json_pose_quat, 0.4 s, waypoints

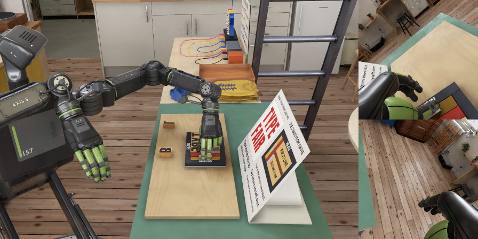R 424 29 265, 0 0 -100, 100 0 0, 96, tips 15 -12 123, 21 106 124, 4 106 125, -13 107 122, -28 104 102. L 365 503 70, 0 -1 -100, -73 69 -1, 28, tips 44 -44 121, 26 -90 126, 7 -83 131, -10 -38 74, -20 -38 62. Base. Camera 1197 -317 828, -68 56 -47, 65 76 -3
{"right": {"position": [0.424, 0.029, 0.265], "rotation": [0.000, -0.707, -0.707, 0.001], "gripper": 0.096, "thumb": [0.015, -0.012, 0.123], "index": [0.021, 0.106, 0.124], "middle": [0.004, 0.106, 0.125], "ring": [-0.013, 0.107, 0.122], "little": [-0.028, 0.104, 0.102]}, "left": {"position": [0.365, 0.503, 0.070], "rotation": [0.005, 0.396, -0.918, 0.005], "gripper": 0.028, "thumb": [0.044, -0.044, 0.121], "index": [0.026, -0.090, 0.126], "middle": [0.007, -0.083, 0.131], "ring": [-0.010, -0.038, 0.074], "little": [-0.020, -0.038, 0.062]}, "base": [0.000, 0.000, 0.000]}

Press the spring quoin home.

{"left": {"gripper": 0.027, "thumb": [0.060, -0.102, 0.074], "index": [0.026, -0.139, 0.101], "middle": [0.005, -0.151, 0.104], "ring": [-0.017, -0.139, 0.103], "little": [-0.043, -0.119, 0.089]}}
